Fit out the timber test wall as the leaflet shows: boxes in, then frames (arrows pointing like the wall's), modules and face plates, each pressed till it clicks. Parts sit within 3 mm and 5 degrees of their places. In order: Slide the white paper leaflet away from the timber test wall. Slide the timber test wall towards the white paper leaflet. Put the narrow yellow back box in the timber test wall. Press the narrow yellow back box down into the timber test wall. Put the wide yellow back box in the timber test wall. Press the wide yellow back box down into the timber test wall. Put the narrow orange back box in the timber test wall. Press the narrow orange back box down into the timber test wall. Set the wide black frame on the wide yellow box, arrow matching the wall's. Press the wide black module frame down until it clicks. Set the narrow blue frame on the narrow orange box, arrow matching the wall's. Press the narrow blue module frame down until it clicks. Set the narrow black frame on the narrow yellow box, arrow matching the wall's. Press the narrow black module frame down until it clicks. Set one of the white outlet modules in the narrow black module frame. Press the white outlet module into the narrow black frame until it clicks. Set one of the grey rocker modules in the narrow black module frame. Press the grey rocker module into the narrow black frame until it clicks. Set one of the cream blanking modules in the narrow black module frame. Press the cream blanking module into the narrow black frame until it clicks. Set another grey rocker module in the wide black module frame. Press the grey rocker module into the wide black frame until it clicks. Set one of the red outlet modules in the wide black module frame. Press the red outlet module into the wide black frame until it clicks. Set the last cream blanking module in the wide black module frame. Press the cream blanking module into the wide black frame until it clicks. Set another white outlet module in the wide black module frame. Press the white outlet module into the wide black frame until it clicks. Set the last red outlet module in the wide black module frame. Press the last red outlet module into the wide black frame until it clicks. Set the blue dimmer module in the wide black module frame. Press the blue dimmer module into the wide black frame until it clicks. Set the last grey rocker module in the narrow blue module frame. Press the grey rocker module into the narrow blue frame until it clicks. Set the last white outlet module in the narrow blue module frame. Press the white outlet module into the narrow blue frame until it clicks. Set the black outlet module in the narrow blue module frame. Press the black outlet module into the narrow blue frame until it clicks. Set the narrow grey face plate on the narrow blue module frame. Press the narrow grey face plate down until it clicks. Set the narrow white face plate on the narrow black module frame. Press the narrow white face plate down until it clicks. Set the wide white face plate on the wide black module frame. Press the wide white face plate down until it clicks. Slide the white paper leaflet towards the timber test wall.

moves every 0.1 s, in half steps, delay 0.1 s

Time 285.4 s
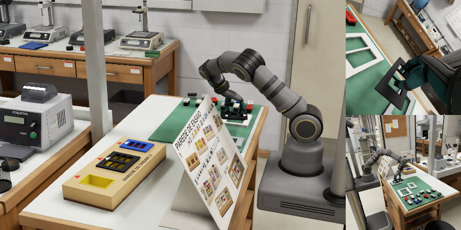C522 R560670681500600501599500489023t513522605i518557605m503557606e560600611

hold
hold
B500504500
B500514500
B500529499
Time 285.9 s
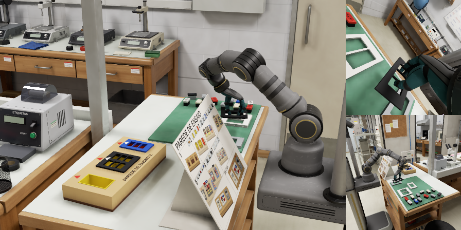C522 R560670680500600500599500489023t513522605i518557605m503557606e559600609

R498498496 B501544499
B501556499
B501563499
B500565498
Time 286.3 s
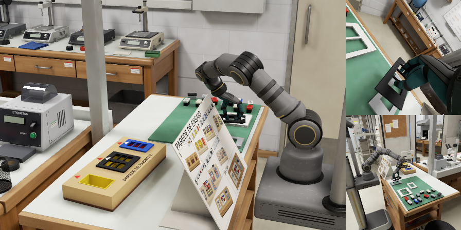C522 R555670666500600500599500488023t513522605i518557605m503557606e555600596

B500561499
B500554499
B501542499
B501527499
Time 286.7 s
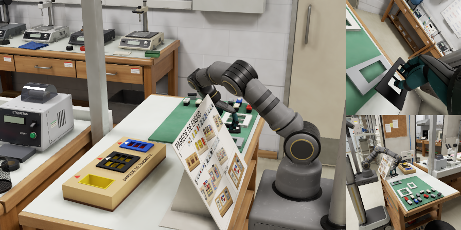C522 R547670643500600501599500488023t513522605i518557605m503557606e547600574

hold
hold
hold
hold
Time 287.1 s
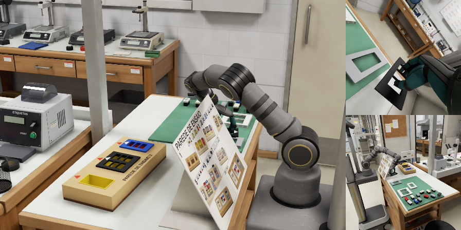C522 R545670637500600500599500488023t513522605i518557605m503557606e544600567

hold
hold
hold
R486500517500488500500
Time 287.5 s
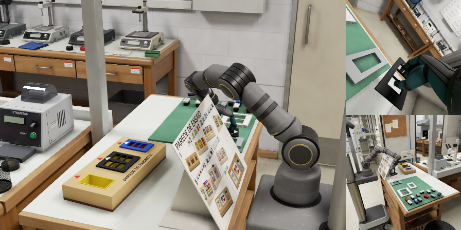C522 R545670637500600500599500488023t513522605i518557605m503557606e544600567

R471500533500474500500
R447500549498452499500
R430500554498436499500
R418500547498420499500
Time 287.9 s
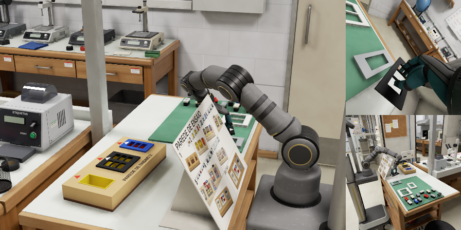C522 R540670643501600500600499504023t513522605i518557605m503557606e543601569

R412500532498414499500
R412500513500408497500
R412500500500408497500
R412500487500408497500
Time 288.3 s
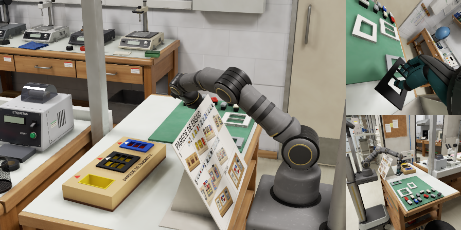C522 R525670648502600499584498555023t513522605i518557605m503557606e542602566

R412500478500408497500
R410500465501408498500
R410500455501408498500
R406500444501410498500
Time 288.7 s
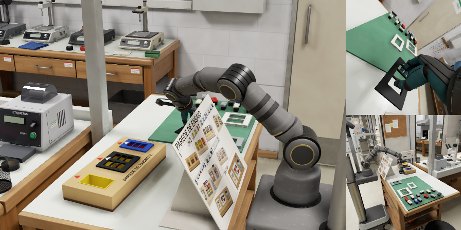C522 R512670644504600501551497586023t513522605i518557605m503557606e543599562

R405500436501410498500
R401500425501410498500
R399500415501408498500
R394500403501408498500
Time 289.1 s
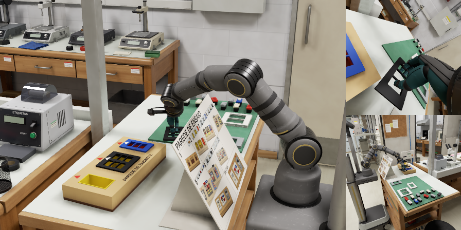C522 R497670634504600503503496600023t513522605i518557605m503557606e547593556

R388500393503410500500
R386500384503414500500
R385500378503418500500
R388500372503426500500
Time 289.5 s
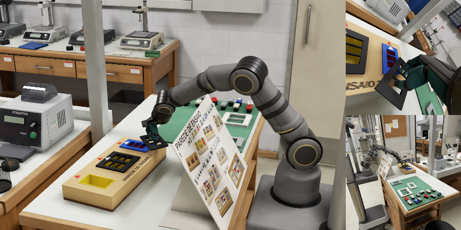C522 R479671617503600507454495589023t513522605i518557605m503557606e550591552

R389500370502432501500
R391500367500440500500
R393500366500446500500
R396502365500452500500
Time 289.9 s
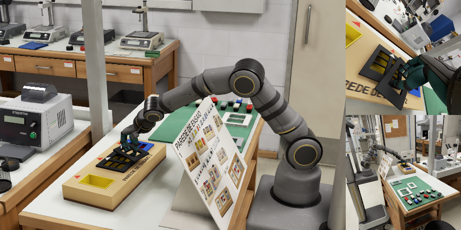C522 R460671596500600509425494565023t513522605i518557605m503557606e549592551

R400506366502458501500
R411506381500466503500
R426508398499472502500
R447510429499482502500
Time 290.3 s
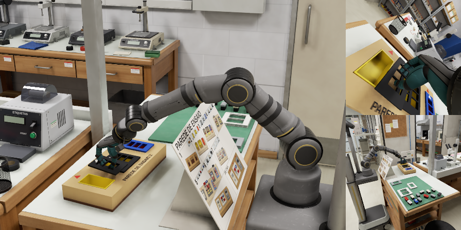C522 R443672573498600509411494545023t513522605i518557605m503557606e541599548

R465512451500488500500
R480514474
R490510487
R495508496
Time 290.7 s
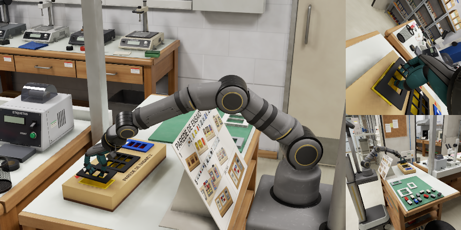C522 R438674567498600509409494540023t513522605i518557605m503557606e538602547

R500502500499500502500
hold
hold
hold
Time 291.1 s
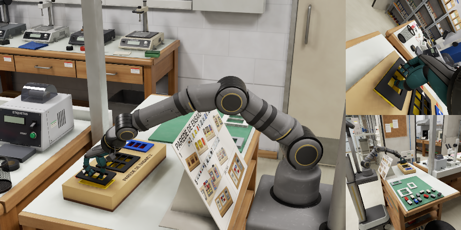C522 R438674566497600509409494540023t513522605i518557605m503557606e538603547

R500502503500498500500
R500506503
R500510503
R500512503
R500512503
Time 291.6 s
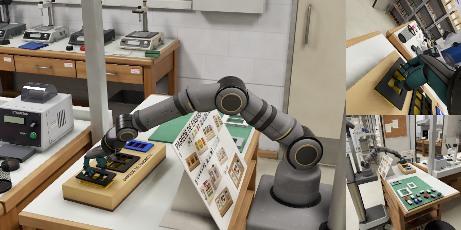C522 R438676567497600509408494539023t513522605i518557605m503557606e537603547

hold
R502506501
hold
hold
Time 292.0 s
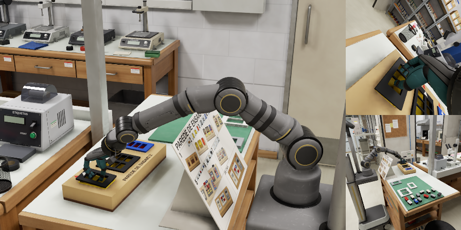C522 R438677567497600509408494539023t513522605i518557605m503557606e537603547

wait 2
R500498500501502498500
R501498498t500511497i499494498m501495498
R501498496500502497500
R501500498496500499500
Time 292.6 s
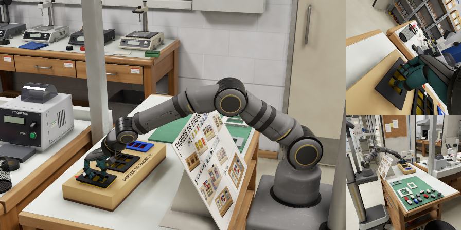C522 R438677566498600510409494540022t513522605i517557605m504557605e537604546

R502504501491500498500
R501506506488500498500
R501506506487500497500
R499504504488500498500
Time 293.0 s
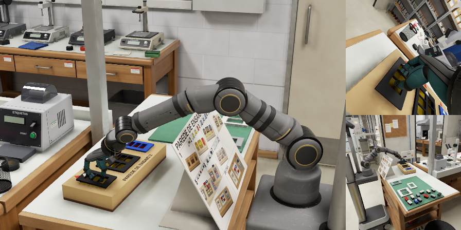C522 R438678566499600505408497540022t512522604i517557605m504557605e537604549

R500502503
hold
hold
Rt500508498i500496499m500497499
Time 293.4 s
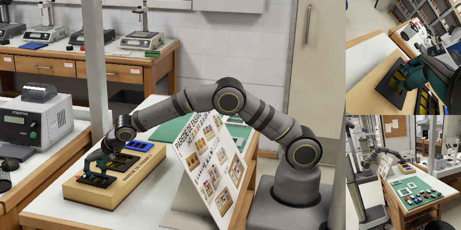C522 R438678566500600501409499540022t512522604i517557605m504557605e537604550

Rt500503500i500499500m500499500
Rt500499500i500501500m500501500
Rt500499500i500501500m500501500
Rt500498500i500502500m500502500
R502496501t500498500i500502500m500502500
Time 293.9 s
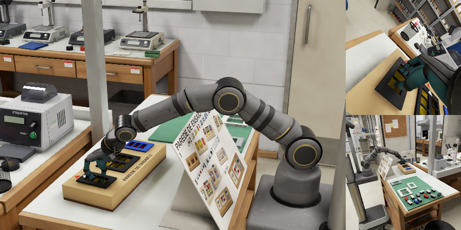C522 R438678566500600501408499540026t512520605i517558605m504558606e537604550

R502490501t500498500i500503500m500503500
R502482501t500498500i500501500
R500482503
R499484502t500498500i500501500m500502500
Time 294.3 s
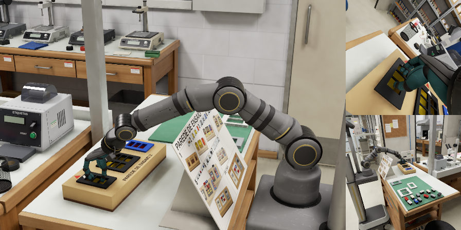C522 R438677566500600501408499540031t512518605i517561605m504562606e537604550

Rt500493500i500507500m500507500
R500494500t500487500i500513500m499512500
R502496501t501483500i500517500m499516500
Rt501485500i500514500m500513500
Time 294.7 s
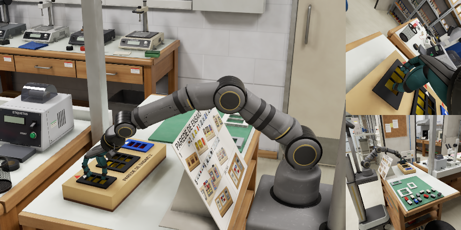C522 R438675566500600501408499540043t512512605i517567605m504568606e537604550

hold
hold
hold
hold
hold
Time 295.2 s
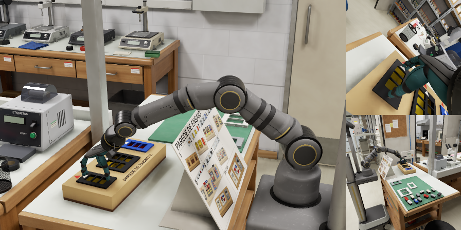C522 R438675566500600501408499540072t513496605i517581605m504581606e537603550

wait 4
R500500503
R500506503498502499500
R500514503
R500522503
R500524503
R503526503498500499500m500501500
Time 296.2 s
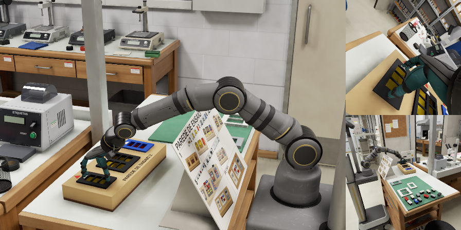C522 R438677567499600501409499541072t513496605i517581605m504581605e537604550

R502530501t500501500
R502532501t499502500m499502500
R502532501
hold
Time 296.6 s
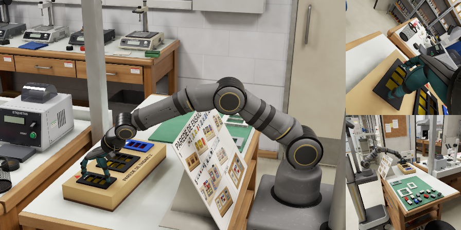C522 R438677566499600500409499541073t512496604i517581605m503581604e536605550

Rt500503500
Rm500502502
Ri501500500
Rm500503502
Rt500504501
R502528504t500502501i500503500m500506502
R502518504t500501501
R502506504t500509500i500493500m500494501
R500488503t500513500i500488500m500488500
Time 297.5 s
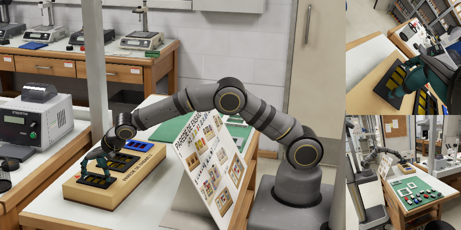C522 R438677567499600501409499541072t513496604i518582606m504581605e537604550

R500476503i500489500
R502468501t500512500i500489500m500488500
R502468501t500502500i500499500m499500500
Rt501519498i499488499m500494499
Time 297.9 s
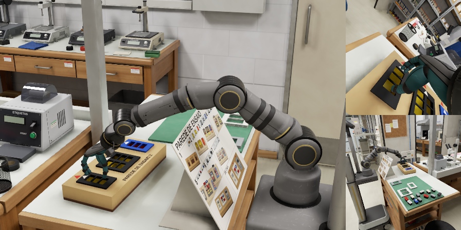C522 R438673567500600500409500541046t513510604i518569606m504569605e538603551

Rt500501500i500498500m500498500
Rt500502500i500496500m500495500
Rt500509499i500493499m500496500
Rt500499500i500499500m500498500
